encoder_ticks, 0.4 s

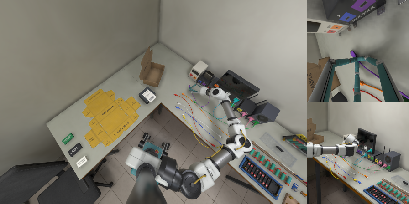R joints 90 43 -94 66 -57 47 -21, 782 -109 15, 33 60 -73, -78 -26 -57, 0, tips 0 -7 199, 6 1 201, -5 0 201. Torso joints 231. Base. Camera 166 16 928, 34 16 -93, 42 -91 -1
3072,2539,975,2801,1401,2580,1808,0,0,-7,199,6,1,201,-5,0,201,231,0,0,2048

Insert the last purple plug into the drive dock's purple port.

3022,2527,1020,2776,1457,2595,1702,8,0,-14,199,10,6,199,-10,6,199,231,0,0,2048
